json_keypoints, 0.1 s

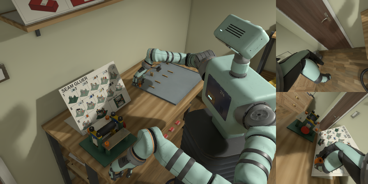R 334 -425 191, 0 0 -100, 98 20 0, 14, tips 12 24 104, 20 50 105, 5 52 105. L 558 232 292, 0 1 -100, -100 0 0, 20, tips 13 -16 104, 12 -62 105, 5 -36 62. Base. Camera 597 663 992, -18 -77 -61, -97 23 0
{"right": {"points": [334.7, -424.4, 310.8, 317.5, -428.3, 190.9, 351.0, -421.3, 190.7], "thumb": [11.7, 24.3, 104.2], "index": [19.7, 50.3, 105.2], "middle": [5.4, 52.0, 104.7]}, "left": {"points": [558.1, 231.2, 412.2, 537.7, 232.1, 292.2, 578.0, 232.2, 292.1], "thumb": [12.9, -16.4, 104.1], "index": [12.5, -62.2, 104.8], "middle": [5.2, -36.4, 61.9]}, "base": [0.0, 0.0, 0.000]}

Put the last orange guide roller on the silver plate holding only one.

{"right": {"points": [374.7, -391.9, 319.1, 364.5, -394.1, 199.1, 384.2, -388.5, 199.1], "thumb": [13.9, 38.1, 100.2], "index": [19.2, 43.0, 102.6], "middle": [5.1, 47.0, 102.7]}, "left": {"points": [558.1, 231.7, 412.0, 537.8, 232.3, 292.0, 578.0, 232.3, 292.0], "thumb": [12.8, -16.5, 104.1], "index": [12.4, -62.0, 104.8], "middle": [5.2, -36.3, 61.8]}}
